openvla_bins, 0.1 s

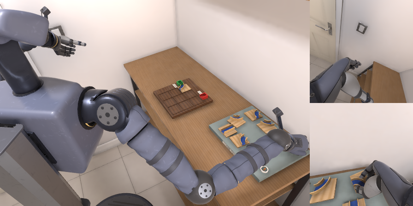R 541 160 853, 18 28 94, 98 -1 -18, 9, tips 15 28 124, 15 61 125, 7 44 70, -10 40 62, -21 40 56. L -359 -267 977, 73 3 69, 68 7 -73, 96, tips 15 12 123, 21 -106 124, 4 -106 125, -13 -107 122, -28 -104 102. Camera 795, -13 -74 -66

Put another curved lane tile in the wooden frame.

126 121 124 128 127 127 0 128 128 128 128 128 128 128 128 127 128 128 127 127 128 128 128 128 128 128 128 128 255 128 128 128 128 128 128 128 128 128 128 128 128 128 128 128
